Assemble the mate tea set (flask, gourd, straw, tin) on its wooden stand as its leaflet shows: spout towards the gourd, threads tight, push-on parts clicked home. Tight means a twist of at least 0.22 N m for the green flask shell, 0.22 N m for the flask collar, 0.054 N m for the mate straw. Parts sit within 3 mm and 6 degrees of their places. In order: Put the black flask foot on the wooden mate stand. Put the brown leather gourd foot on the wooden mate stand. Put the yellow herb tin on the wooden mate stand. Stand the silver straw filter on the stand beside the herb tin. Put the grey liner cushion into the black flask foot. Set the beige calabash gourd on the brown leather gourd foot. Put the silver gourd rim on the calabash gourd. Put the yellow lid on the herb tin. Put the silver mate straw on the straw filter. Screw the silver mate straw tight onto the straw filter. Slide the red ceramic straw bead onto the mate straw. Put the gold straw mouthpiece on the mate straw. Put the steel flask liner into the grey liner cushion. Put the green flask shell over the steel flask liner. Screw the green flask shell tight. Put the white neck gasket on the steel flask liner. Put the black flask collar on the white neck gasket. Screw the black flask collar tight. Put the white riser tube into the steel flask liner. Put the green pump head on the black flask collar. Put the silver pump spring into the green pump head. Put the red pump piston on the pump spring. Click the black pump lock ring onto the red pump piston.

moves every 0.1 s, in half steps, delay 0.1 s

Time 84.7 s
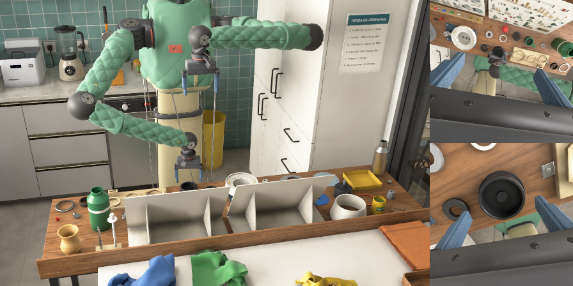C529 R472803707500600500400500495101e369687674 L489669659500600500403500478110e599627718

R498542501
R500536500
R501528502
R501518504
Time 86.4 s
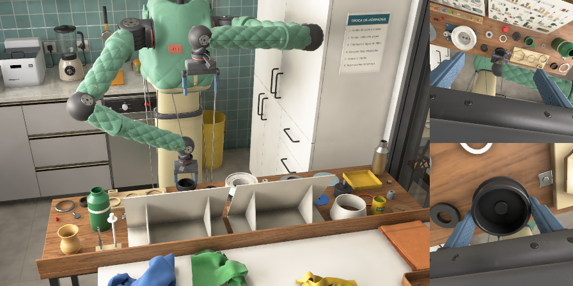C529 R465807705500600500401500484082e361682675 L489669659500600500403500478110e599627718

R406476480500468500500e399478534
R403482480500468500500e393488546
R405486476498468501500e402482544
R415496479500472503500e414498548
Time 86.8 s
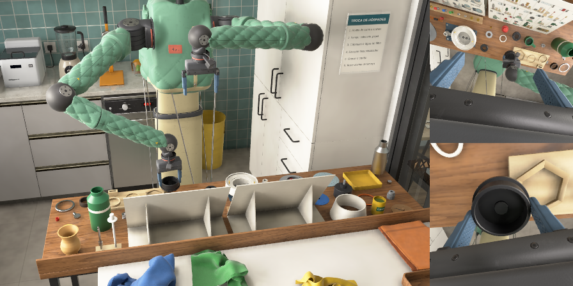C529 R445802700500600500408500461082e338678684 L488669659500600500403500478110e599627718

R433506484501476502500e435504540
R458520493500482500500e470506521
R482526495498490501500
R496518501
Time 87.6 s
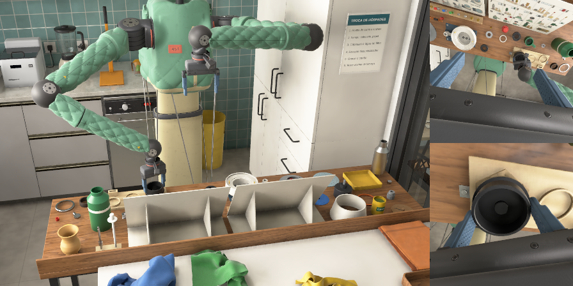C529 R432807697499600500416499446082e329680690 L489669659500600500403500478110e599627718

R501508502499500498500
R502510503
R502510503
hold
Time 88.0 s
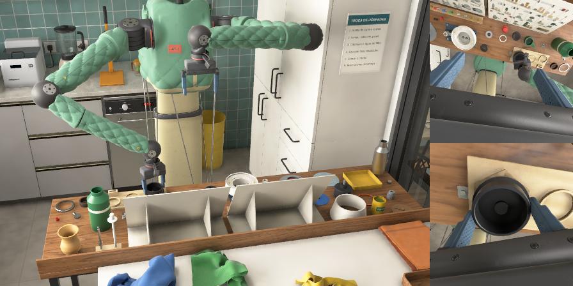C529 R432808697500600499416499446082e329681690 L488669659500600500403500478110e599627718

hold
hold
hold
R501506502502504499500
R501504502502514499500
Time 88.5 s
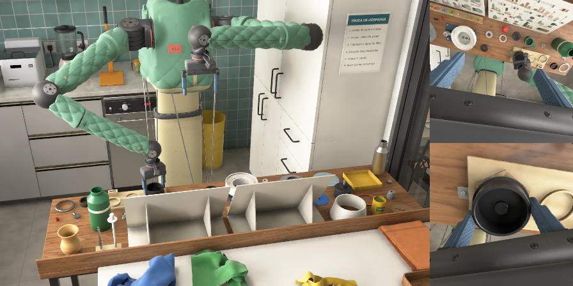C529 R432808697500600499415499447082e329681690 L488669659500600500403500478110e599627718

R501504502500520500500
R501504504500522500500
R501504504500524500500
R501506504500524500500
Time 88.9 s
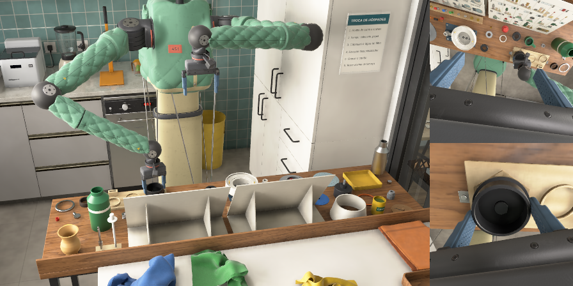C529 R432808697500600499409500459082e327683692 L488669659500600500403500478110e599627718

R501504504500524500500
R500504503500524500500
R500504503502522499500
R501504504502522499500
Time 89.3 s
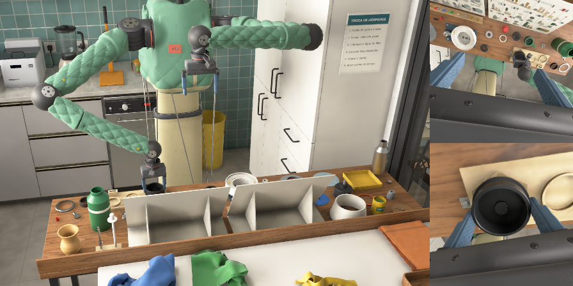C529 R432809697500600499403500475082e326686694 L488669659500600500403500478110e599627718

R501506504500524500500
R501506504502524499500
R501504504502522499500
R501504504500524500500
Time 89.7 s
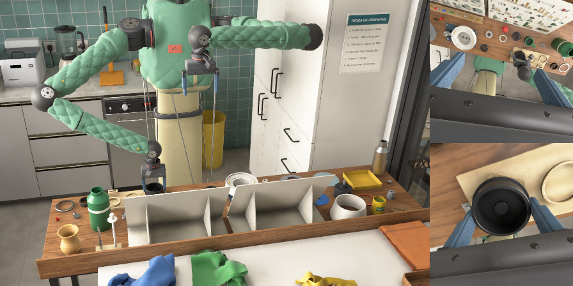C529 R432809696500600499400500491082e325688695 L488669659500600500403500478110e599627718

R501504504500524500500
R501506504502522499500
R501504504502522499500
R501504504500524500500
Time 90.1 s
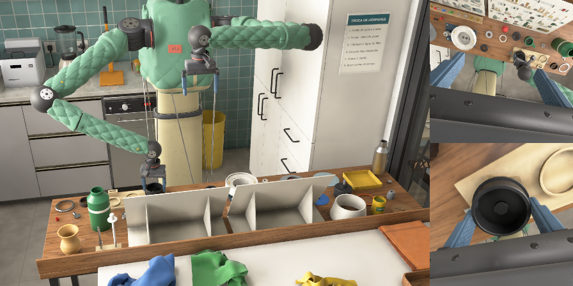C529 R432809696500600499400500507082e323690697 L488669659500600500403500478110e599627718

R501506504500524500500
R502506503500522500500
R501504504500522500500
R501504504502524499500
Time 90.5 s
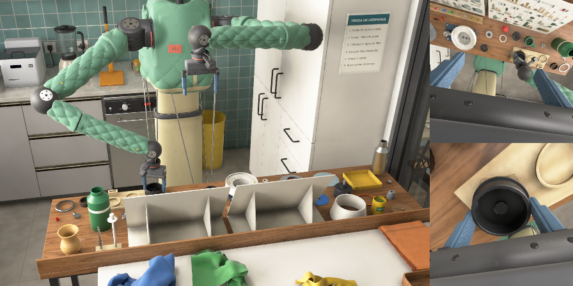C529 R432809696499600499403499523082e323692699 L488669659500600500403500478110e599627718

R500504503502524499500
R500502503500522500500
R500502503500522500500
R501496502500498500500
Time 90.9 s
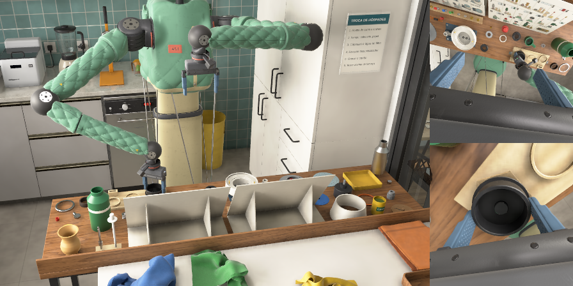C529 R432809697500600500407500537082e321694701 L488669659500600500403500478110e599627718

hold
hold
hold
hold
R501502502498500501500
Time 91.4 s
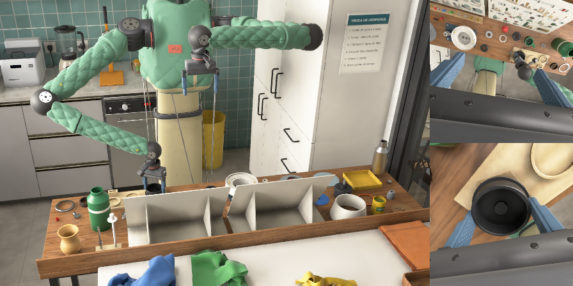C529 R432809697500600500406500535081e321694700 L488669659500600500403500478110e599627718

R501508502
R501508502498500501500
L502498503
hold
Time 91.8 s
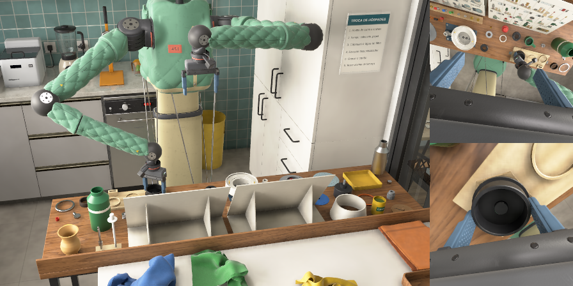C529 R432811697500600500406500535081e322695700 L488669659500600500403500478110e599627718

hold
R501496502500500500500
hold
hold
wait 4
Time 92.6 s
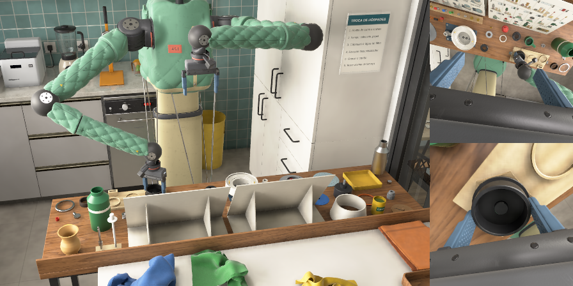C529 R432811697500600500406500535081e322695700 L488669659500600500403500478110e599627718

hold
R501496502500500500510
hold
hold
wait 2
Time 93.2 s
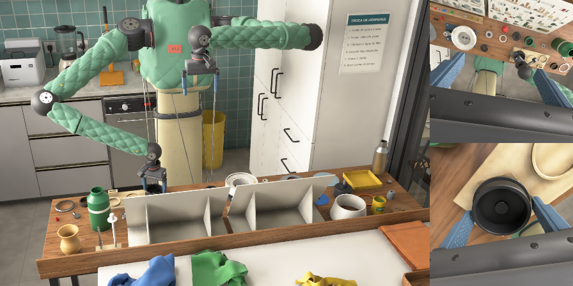C529 R432810697500600500406500535091e322695700 L488669659500600500403500478110e599627718

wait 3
R502498503498500501500
hold
R501498504498500501500
hold
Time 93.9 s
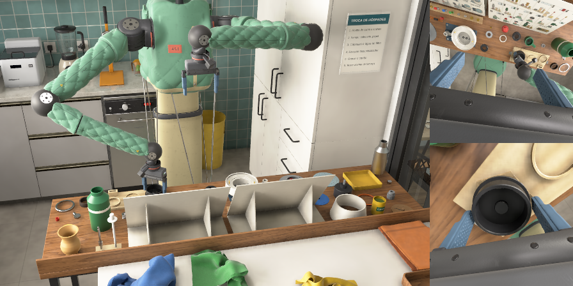C529 R432811697499600500406500535091e322695700 L488669659500600500403500478110e599627718

hold
R501494502
R501474502
R496452501
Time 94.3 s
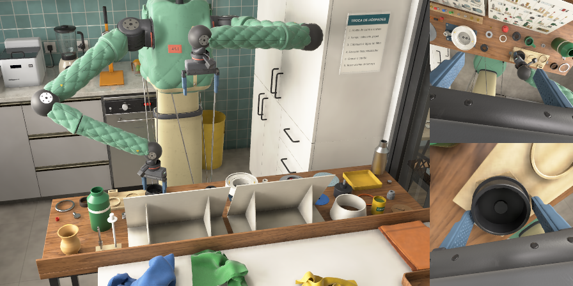C529 R432809697499600500406500535091e322694701 L488669659500600500403500478110e599627718

R472452498500504500500
R443464496500508500487e454462525
R418478491500508500500e437458539
R400486487500510500500e432458550
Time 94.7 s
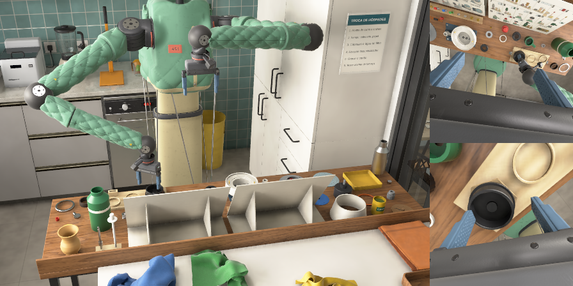C529 R421801695500600499408500539078e311686707 L488669659500600500403500478110e599627718

R392494488500512500500e431460558
R393498487500512500500e440462557
R395502486500510500500
R398502486500510500500
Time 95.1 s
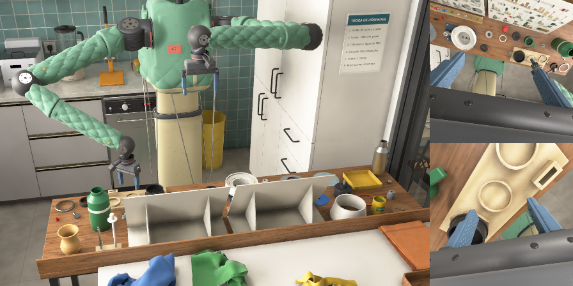C529 R398801692500600500412500547078e296677721 L488669659500600500403500478110e599627719

R396502487500512500500
R393502487498512501500
R393504487498510501500e467472547
R396508487500510500500e473474541
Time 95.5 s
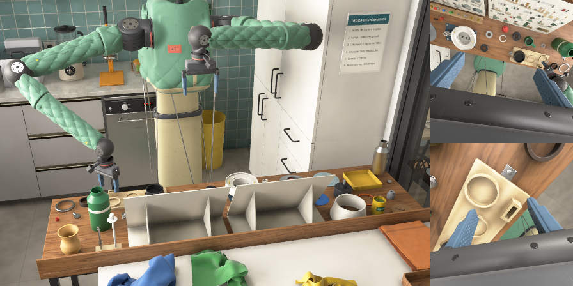C529 R375802688500600499416500554078e285670735 L488669659500600500403500478110e600627719

R399512488500512500500e478478535
R403516487501510502500
R431520492500508500500
R458522495500506500500
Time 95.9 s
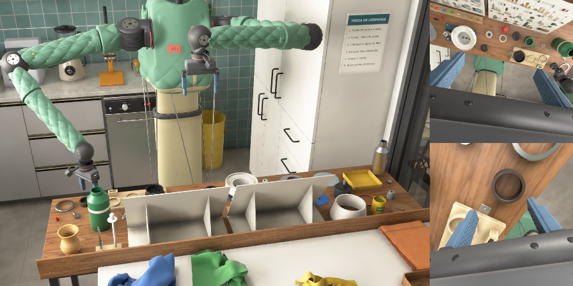C529 R355806685500600500420500560078e280666743 L488669659500600500403500478110e600627719

R480514499
hold
hold
hold
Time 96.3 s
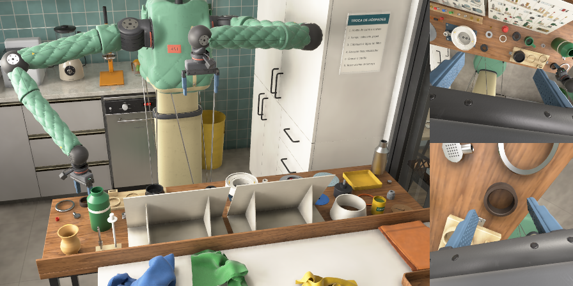C529 R353808685500600500421500561078e280667743 L488669659500600500403500478110e600627719

hold
hold
R501514502
R503532500
R503534500
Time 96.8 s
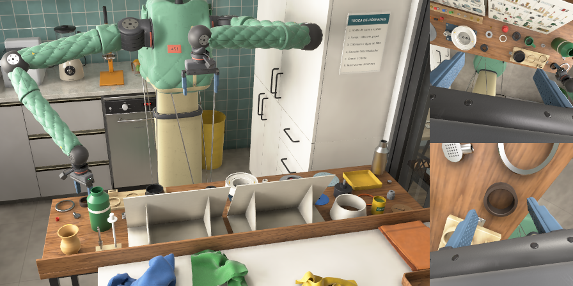C529 R353811685500600500421500561078e281668741 L488669659500600500403500478110e600627719

R501528502
R501518502
R502512503
R501506504
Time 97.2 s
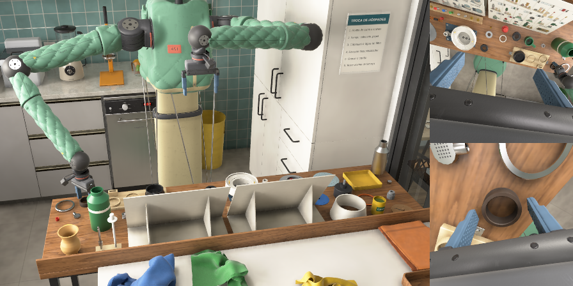C529 R353817684500600500420500561078e283671739 L488669659500600500403500478110e600627719

hold
hold
R501496502498500501475
hold
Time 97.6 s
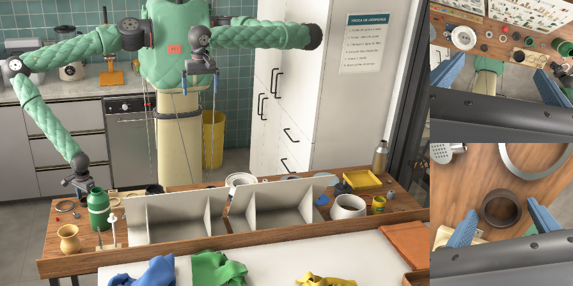C529 R353818685500600500420500561078e283671739 L488669659500600500403500478110e600627719

hold
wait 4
R501496502500500500490
hold
hold
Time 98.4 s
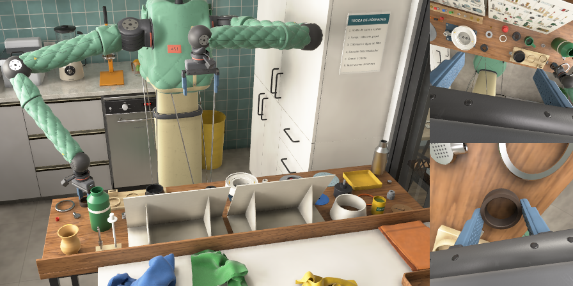C529 R353818685500600499420500561058e283671739 L488669659500600500403500478110e600627719

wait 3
R508470504
R521444505
R550438509
R578446514e515500470
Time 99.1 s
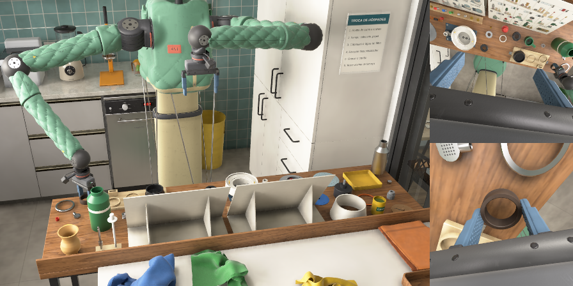C529 R356811685500600499421500561058e282669741 L488669659500600500403500478110e600627719

R595460514
R604470513
R608480515
R605484514
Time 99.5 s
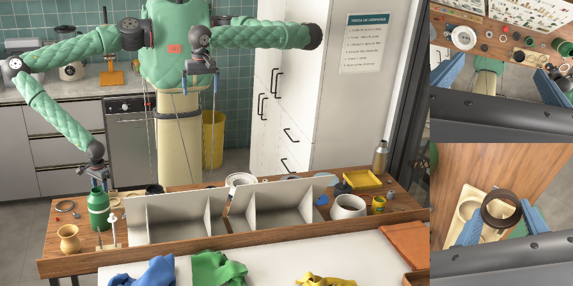C529 R376803688500600499421500561058e287672732 L489669659500600500403500478110e600627719

R606490516e552536432
R603500518e559536427
R596514516
R580530513
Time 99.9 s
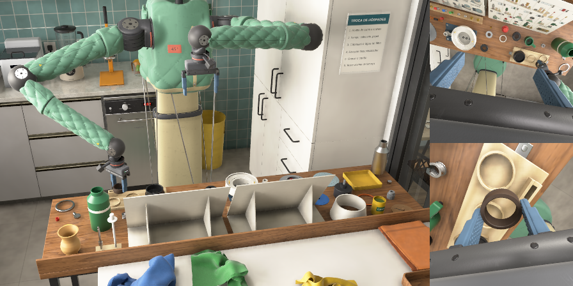C529 R398803691500600499421500561058e298680719 L488669659500600500403500478110e599627719

R546538507
R521538505
R505522504
R501506504
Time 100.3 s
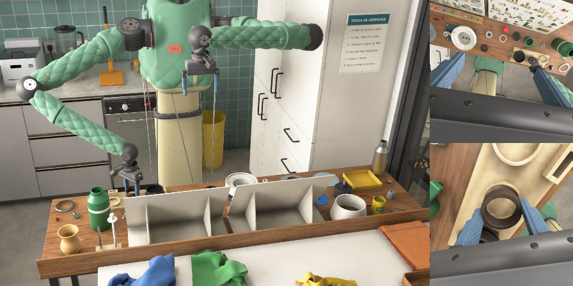C529 R407811691500600500421500561058e304687715 L488669659500600500403500478110e599627718

hold
hold
hold
hold
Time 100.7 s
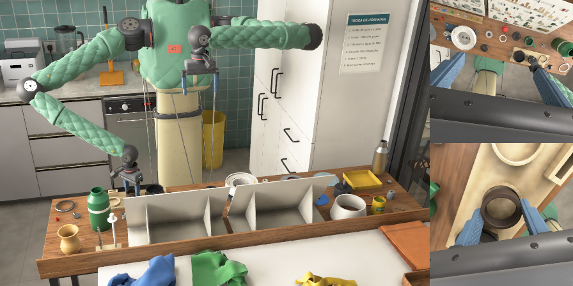C529 R407811692500600499421500561058e304687714 L488669659500600500403500478110e599627719

hold
hold
R501496502
hold
hold
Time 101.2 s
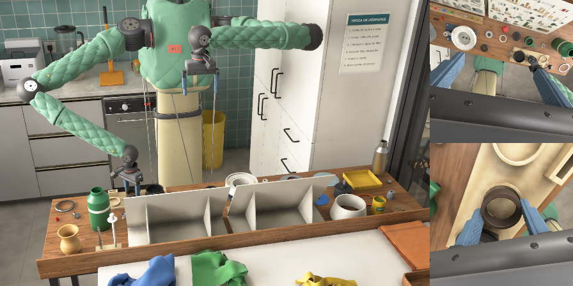C529 R407811691500600499421500561058e304687714 L488669659500600500403500478110e599627719

R501498502
R501502502
R501508502
R500512503
R500514503
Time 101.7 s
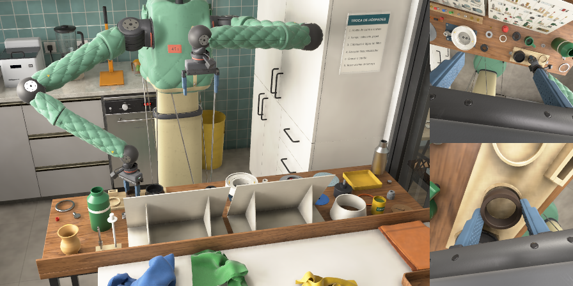C529 R407813691500600499421500561058e304688714 L488669659500600500403500478110e599627719

R501510502
hold
hold
R501496502
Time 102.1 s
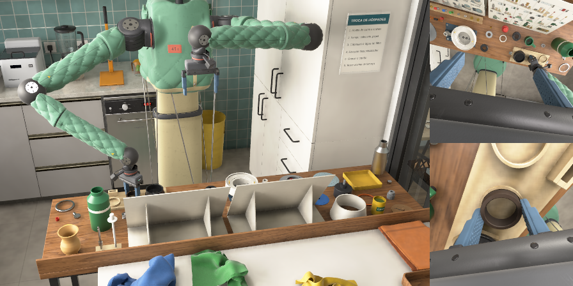C529 R407814691500600499421500561058e305688714 L488669659500600500403500478110e599627719

hold
hold
hold
hold
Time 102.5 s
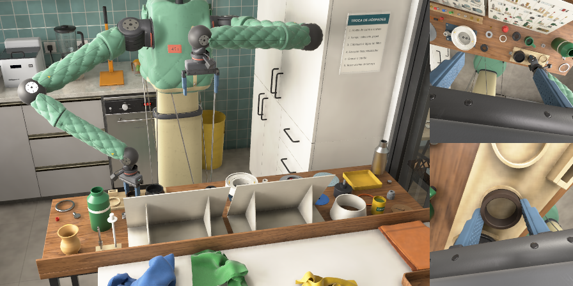C529 R407814691500600500421500561058e304688714 L488669659500600500403500478110e599627719

hold
hold
hold
R501496502500500500510
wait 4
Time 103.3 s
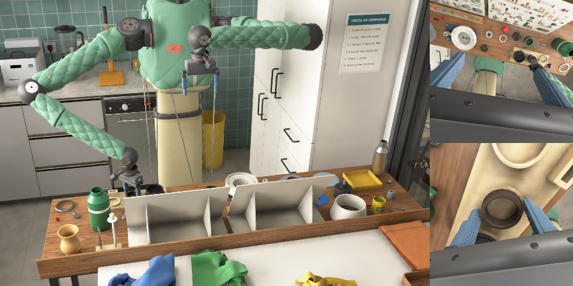C529 R406814691500600500421500561068e304688714 L488669659500600500403500478110e599627719

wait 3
R501498504
R501498504498500501500
hold
hold
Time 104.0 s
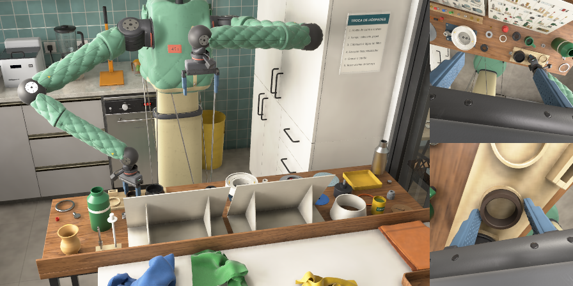C529 R406814691500600499421500561068e304688714 L488669659500600500403500478110e599627719

R501492502 L506496501
R497468502 L521492488500498500500
R490442500 L540490470500494500500
R468422496 L560500453500492500500
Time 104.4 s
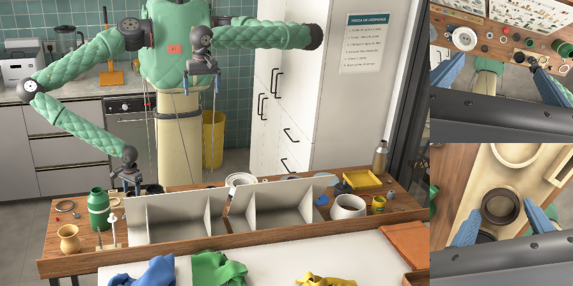C529 R405808691500600499420500561068e302685716 L492668655500600501403500476110e601627720

R445414492e450438537 L574516441500490500464
R430414488 L579526435498490501500
R425414484 L579530435498490501500
R421418485 L577534436499490498500
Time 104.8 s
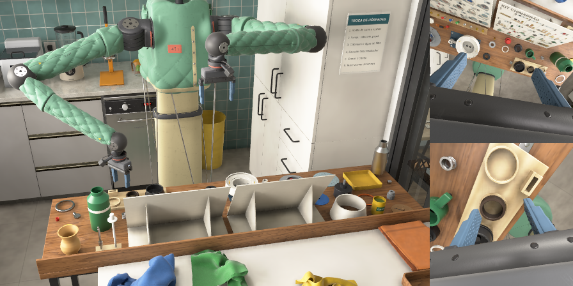C529 R391790688500600499421500561068e289672728 L508673641500600501405500469082e605632722

R421420485 L576534437499490498500
R421422485 L575534436499490498500e497520495
R422422486 L576534437498490501500e495518493
R421420485 L577536436498490501500
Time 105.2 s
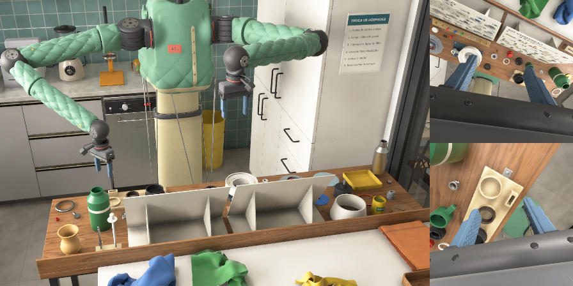C529 R374774684500600499421500561068e279660745 L524681627500600501408500462074e607635723

R421420485 L579536438499490498500
R422422486502500499500 L576536437499490498500
R418420484 L576534435497490500500
R418420484 L576536435497490500500
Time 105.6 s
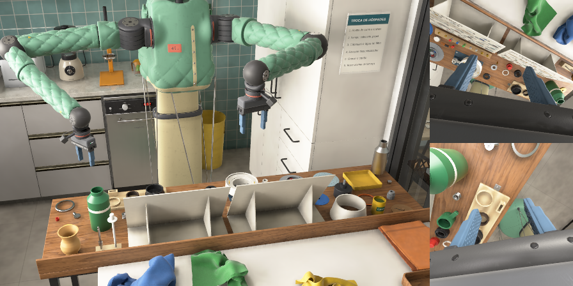C529 R357757680501600500421501561068e272652762 L541689613500600501411500455074e606640722

R420422483e487486551 L577536436500490500500
R421428485e492492545 L576534437500490500500
R421436485e494494536 L577536436497490500500
R436458489e495496518 L575536436497490500500
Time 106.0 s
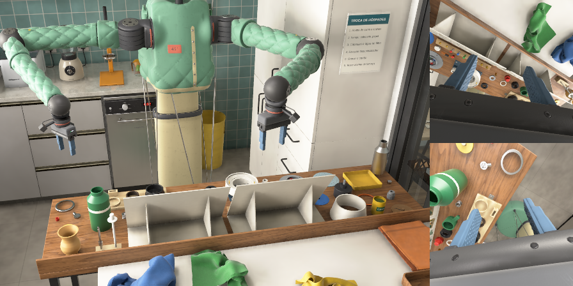C529 R340742677501600500420501561068e269648776 L557697599500600501414500449074e602644718

R455480492e498500501 L576542437499490498500
R479494498e501504487 L570544439499490498500
Re502504482 L563544446497490500500
L545542464497492500500
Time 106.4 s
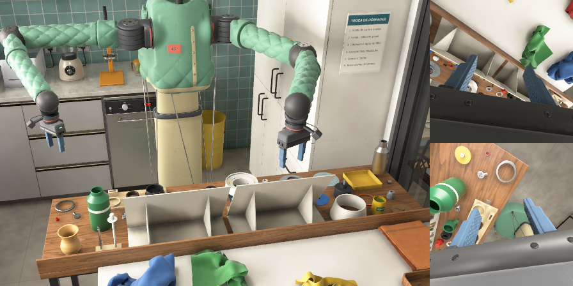C529 R333740675500600500421500561068e268648779 L572707585499600501418500442074e592649712

L528534481
L511516495499498498500
hold
L501496504
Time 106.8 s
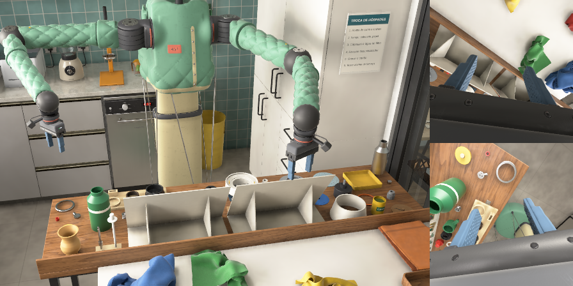C529 R333740675500600500421500561068e268648779 L575712582500600500420500440074e589651710

hold
hold
L498500501498498501500
L499502498495496503500
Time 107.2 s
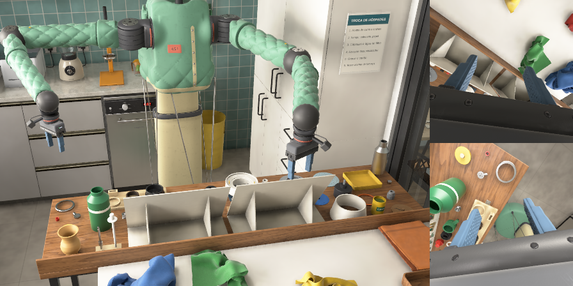C529 R333740675500600500421500561068e268648779 L575712582500600500420500440074e589652709

L497506492492494506500
L496508483487490509500
L492510479485484513500
L492512471481480515500e472520485
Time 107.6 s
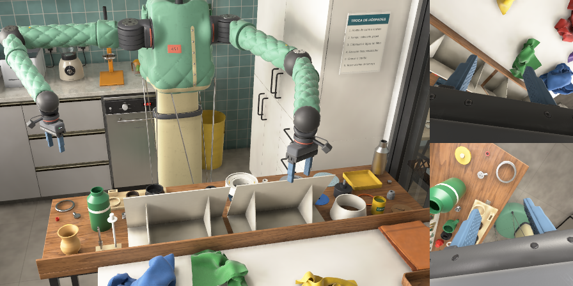C529 R333740675500600500421500561068e268648779 L574715578494599491425490434074e590654710

L489514464477476519500e478520489
L489514456473472524500
L491510452472468529500
L496508449471462532500
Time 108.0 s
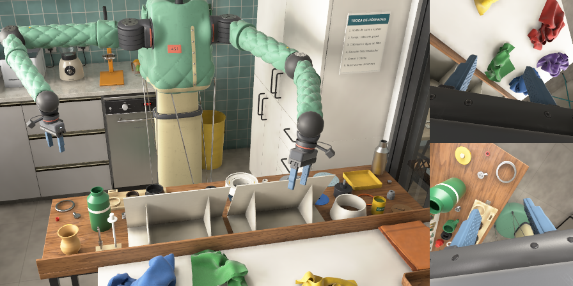C529 R333740675500600500421500561068e268648779 L571718568481594472443466425074e591659711

L502500447468458535500
L505496445467456540500e486540498
L513488445467454543500e485538496
L524482447466452546500e486540498
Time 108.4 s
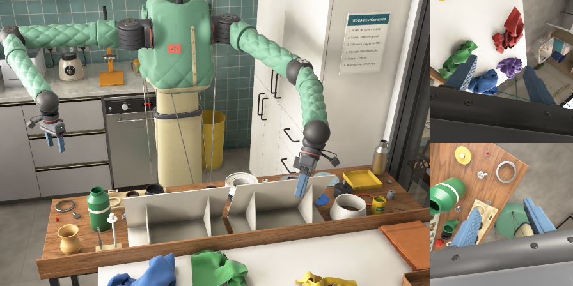C529 R333740675500600500421500561068e268648779 L572718555471578445481439423074e594666714

L534478452467448550500
L548472457466448553500
L559468462466450553500
L568468472466452553500
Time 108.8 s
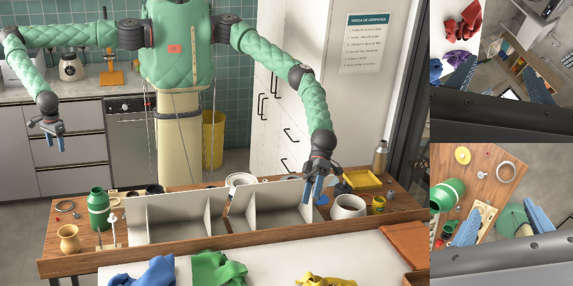C529 R333740675500600500421500561068e268648779 L581713545472551418533425442074e597674718

L578466482466450556500e493542507
L588466493467452555500e493536505
L592464502468456552500
L591468512467458550500
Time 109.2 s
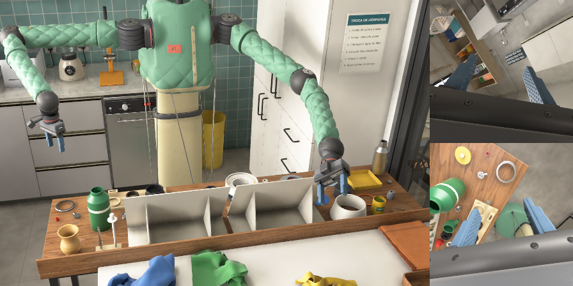C529 R333740675500600500421500561068e268648779 L599708541489522403575438478074e600680722

L595474521467460547500
L593478528469462543500e487546506
L587484534471464539500e489534505
L582482538474468536500e488534501
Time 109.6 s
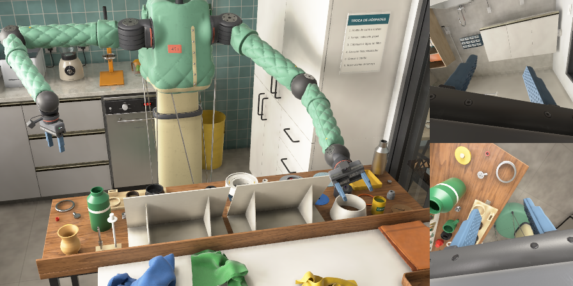C529 R333740675500600500421500561068e268648779 L619704545513500401593465513074e603686726

L571492538477474530500e484534499
L564492536479476527500e483524493
L555496533482480523500e479518490
L540496526486486515500e478512486
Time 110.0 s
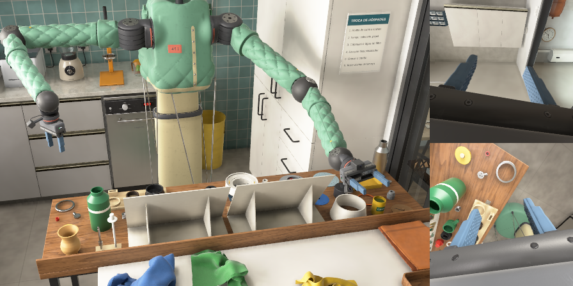C529 R333740675500600500421500561068e268648779 L633704551531490406594487532074e604692729

L528496519490490510500e477506484
L518496515495494506500
L507496510498496504500
L503496508498498501500
